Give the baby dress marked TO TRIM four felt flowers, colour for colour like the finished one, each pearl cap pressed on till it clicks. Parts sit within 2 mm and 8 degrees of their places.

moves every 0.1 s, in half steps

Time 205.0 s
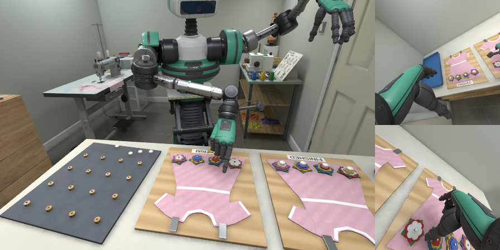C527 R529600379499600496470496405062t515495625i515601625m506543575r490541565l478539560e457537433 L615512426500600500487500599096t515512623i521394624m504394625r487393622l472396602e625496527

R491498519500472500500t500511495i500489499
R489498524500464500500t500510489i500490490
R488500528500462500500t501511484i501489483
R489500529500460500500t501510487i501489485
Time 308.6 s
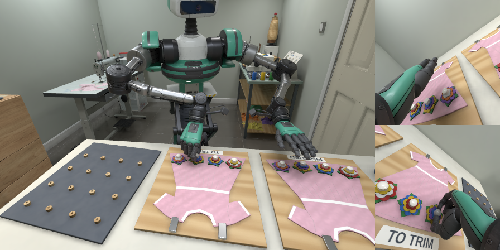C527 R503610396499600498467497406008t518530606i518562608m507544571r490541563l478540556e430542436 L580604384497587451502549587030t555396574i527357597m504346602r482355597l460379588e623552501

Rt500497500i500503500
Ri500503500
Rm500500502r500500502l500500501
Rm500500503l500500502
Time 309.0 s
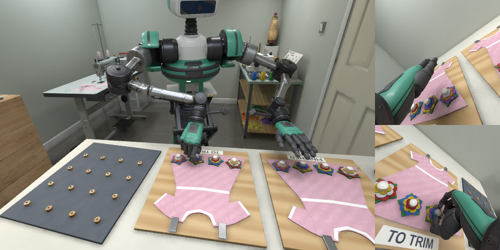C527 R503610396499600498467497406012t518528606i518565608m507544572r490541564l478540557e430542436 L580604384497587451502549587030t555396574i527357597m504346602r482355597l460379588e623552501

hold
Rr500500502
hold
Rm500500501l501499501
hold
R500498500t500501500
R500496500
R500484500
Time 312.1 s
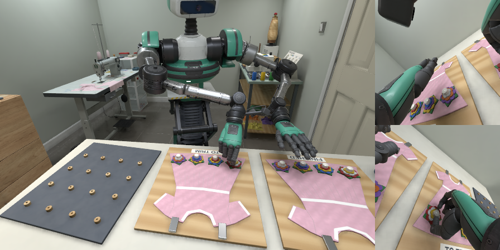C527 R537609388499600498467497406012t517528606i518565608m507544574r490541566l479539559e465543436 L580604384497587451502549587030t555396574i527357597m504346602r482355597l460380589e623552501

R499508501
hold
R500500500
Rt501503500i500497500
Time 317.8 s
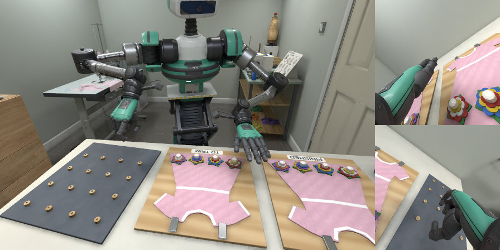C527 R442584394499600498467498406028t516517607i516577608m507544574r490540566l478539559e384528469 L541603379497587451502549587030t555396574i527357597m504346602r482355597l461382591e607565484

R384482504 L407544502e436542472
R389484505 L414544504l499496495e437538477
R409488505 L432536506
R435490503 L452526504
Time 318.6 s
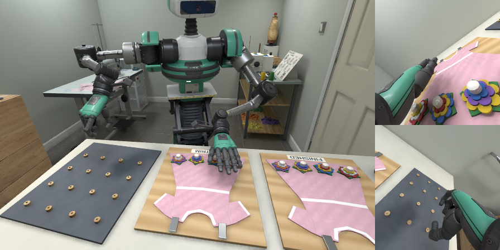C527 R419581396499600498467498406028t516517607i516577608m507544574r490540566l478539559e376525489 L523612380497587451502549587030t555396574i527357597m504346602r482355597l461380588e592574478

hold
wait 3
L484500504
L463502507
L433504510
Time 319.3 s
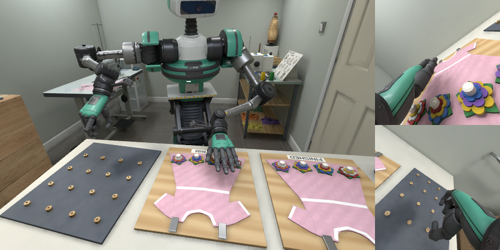C527 R419581396499600498467498406028t516517607i516577608m507544574r490540566l478539559e376525489 L519612381497587451502549587030t555396574i527357597m504346602r482355597l461380588e590575478

L416506513e441516478
L406506514e434514476
L412508514e433514481
L436522510e446514492
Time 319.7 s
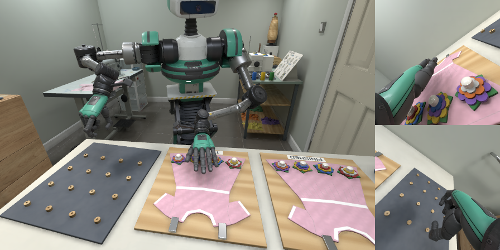C527 R419581396499600498467498406028t516517607i516577608m507544574r490540566l478539559e376525489 L502614383497587451501549587030t555396574i527357597m504346602r482355597l461379588e577578474

L466536507e465512500
L489544502
L497540500
L500528500
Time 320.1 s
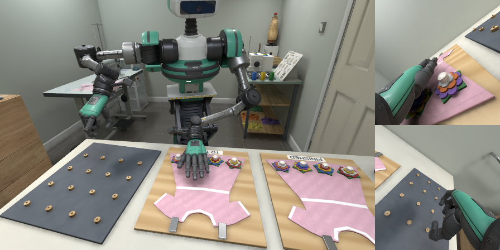C527 R419581396499600498467498406028t516517607i516577608m507544574r490540566l478539559e376525489 L497622384497587451502549587030t555396574i527357597m504346602r482355597l461379588e572581475

L501516501
L501508501
L500506500
L500506500
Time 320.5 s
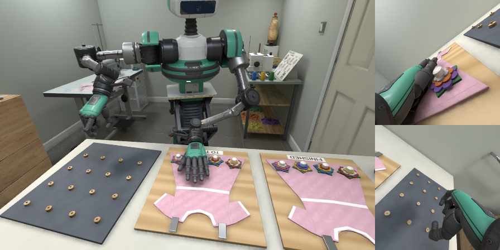C527 R419581396499600498467498406028t516517607i516577608m507544574r490540566l478539559e376525489 L497624384497587451502549587030t555396574i527357597m504346602r482355597l461379588e571581475

L500506500
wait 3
L500508500
hold
L500510500
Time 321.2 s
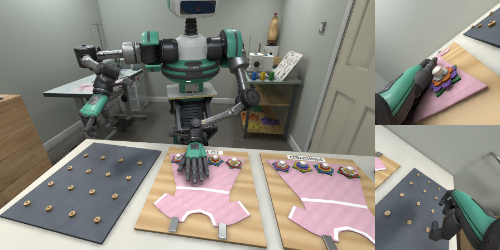C527 R419581396499600498467498406028t516517607i516577608m507544574r490540566l478539559e376525489 L497624384497587452502549587030t555396574i527357597m504346602r482355597l461379588e571581475

L500512500
hold
hold
hold
L501512501
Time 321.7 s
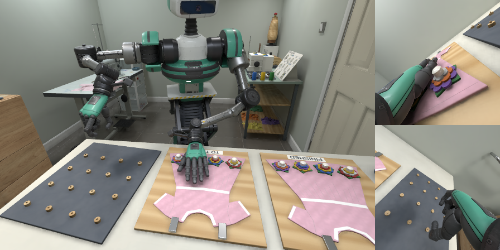C527 R419581396499600498467498406028t516517607i516577608m507544574r490540566l478539559e376525489 L497624384497588452502548588030t555396574i527357597m504346602r482355597l461379588e571581475

L501514501l500501500
L501516501
L500518500
Ll499496495
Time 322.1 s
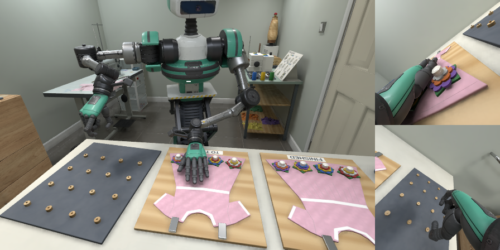C527 R419581396499600498467497406028t516517607i516577608m507544574r490540566l478539559e376525489 L497624385497588452502548588030t555396574i527357597m504346602r482355597l461382591e571581475

hold
hold
L501520501
L501522501
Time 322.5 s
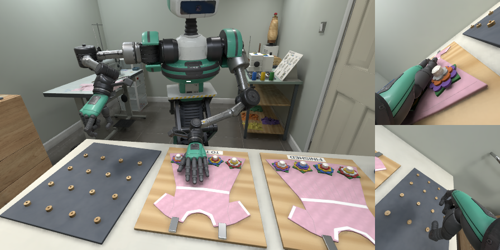C527 R419581396499600498467498406028t516517607i516577608m507544574r490540566l478539559e376525489 L497625385497588452502548588030t555396574i527357597m504346602r482355597l461379588e571581475

L501524501
L501526501
hold
hold
hold
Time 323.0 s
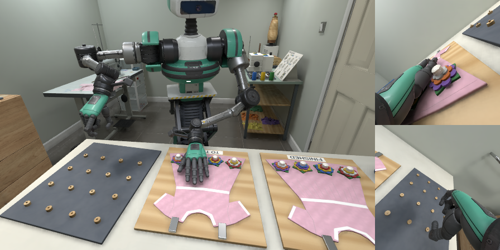C527 R419581396499600498467497406028t516517607i516577608m507544574r490540566l478539559e376525489 L497625385497588453503547588030t555396574i527357597m504346602r482355597l460379588e571581475

L500524500
hold
L500526500
L500530500
L499532501
L499534501
hold
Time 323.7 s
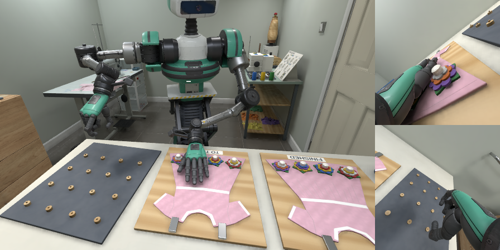C527 R419580396499600497467497406028t516517607i516577608m507544574r490540566l478539559e376525489 L497625385497588453503547588030t555396574i527357597m504346602r482355597l460379588e571581475

Ll500501500
hold
hold
L500516500l499496495
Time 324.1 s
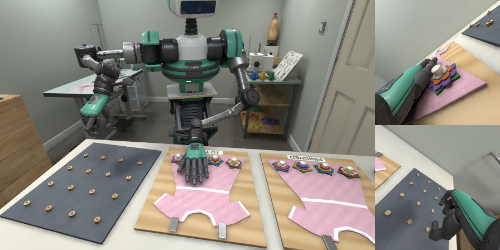C527 R419580396499600497467497406028t516517607i516577608m507544574r490540566l478539559e376525489 L497625385497589454503546589030t555396574i527357597m504346602r482355597l461382591e571581475

L500494500e503500500
L501458499e512492495
L510426496e523486492
L546434490e545484499
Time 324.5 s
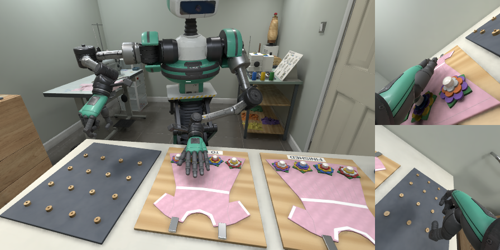C527 R419581395499600498467498406028t516517607i516577608m507544574r490540566l478539559e376525489 L498618384497588452502548588030t555396574i527357597m504346602r482355597l460379588e574580474

L583466483e565482508
L605492478e573480517
L607496474e571478521
L604500477e566478521
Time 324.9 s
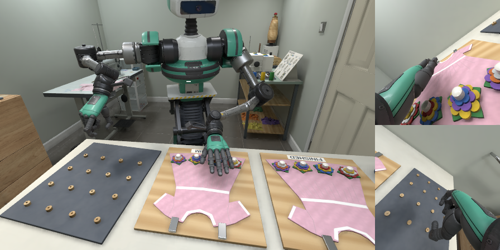C527 R419581396499600498467498406028t516517607i516577608m507544574r490540566l478539559e376525489 L516614380497587451502549587030t555396574i527357597m504346602r482355597l460379588e587576477

L596502479e557478520
L570518487e535488517
L541534492e512500513
L517546498e497512508
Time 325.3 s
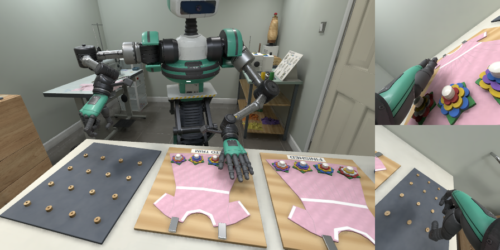C527 R419581396499600498467498406028t516517607i516577608m507544574r490540566l478539559e376525489 L531618377497587451502549587030t555396574i527357597m504346602r482355597l460379588e595573480

L506542497e490514507
L500530500e489510502
L500516500
L499510501
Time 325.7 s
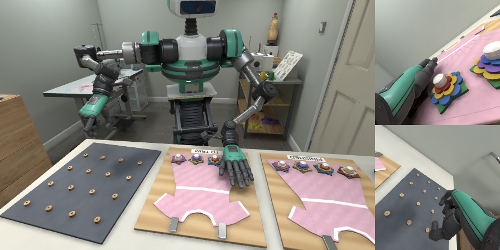C527 R419581396499600498467498406028t516517607i516577608m507544574r490540566l478539559e376525489 L532623377497587451502549587030t555396574i527357597m504346602r482355597l460379588e594575481

L499510501
L500508500
hold
hold
L500504500
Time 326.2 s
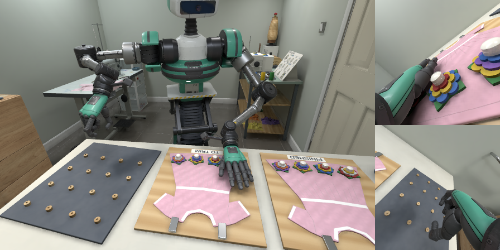C527 R419581396499600498467498406028t516517607i516577608m507544574r490540566l478539559e376525489 L531624377497587451502549587030t555396574i527357597m504346602r482355597l460379588e593575481

Ll500501500
hold
hold
L501506501l499496495
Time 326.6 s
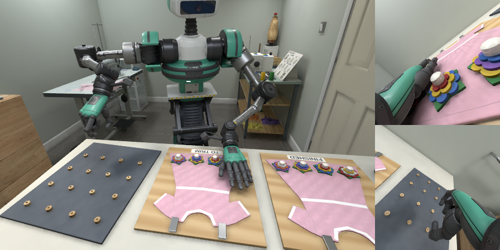C527 R419581396499600498467498406028t516517607i516577608m507544574r490540566l478539559e376525489 L531624377497587451502549587030t555396574i527357597m504346602r482355597l461382591e593575481

L501508501
L500510500
L500510500
hold
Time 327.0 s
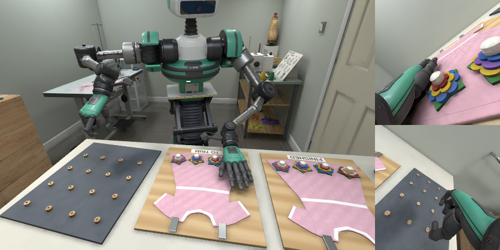C527 R419581396499600498467498406028t516517607i516577608m507544574r490540566l478539559e376525489 L531625377497588452502548588030t555396574i527357597m504346602r482355597l460379588e593575481

hold
L500510500
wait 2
L501512501
L501514501
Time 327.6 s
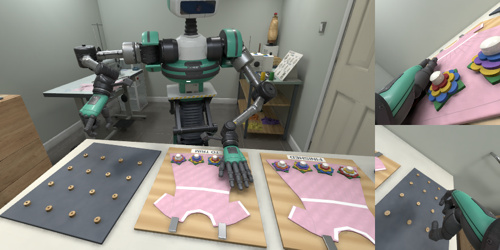C527 R419581396499600498467498406028t516517607i516577608m507544574r490540566l478539559e376525489 L531625377497588452502548588030t555396574i527357597m504346602r482355597l460379588e593575481

L500516503
L500518503l500498497
hold
hold
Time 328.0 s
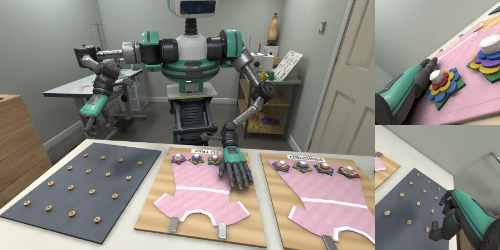C527 R419581396499600498467498406028t516517607i516577608m507544574r490540566l478539559e376525489 L532625377498588452502548588030t555396574i527357597m504346602r482355597l461379588e593575481

hold
L500518500
L500520500
L500522503
L500524503
hold
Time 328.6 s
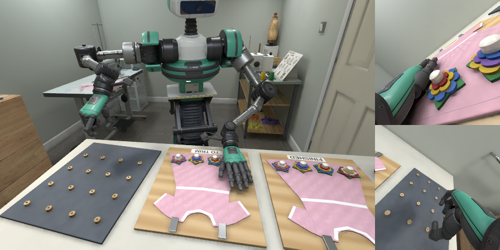C527 R419581396499600498467497406028t516517607i516577608m507544574r490540566l478539559e376525489 L532625377498588453502548588030t555396574i527357597m504346602r482355597l461379588e593575481

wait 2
L500526500
L500528500
L499532501
hold
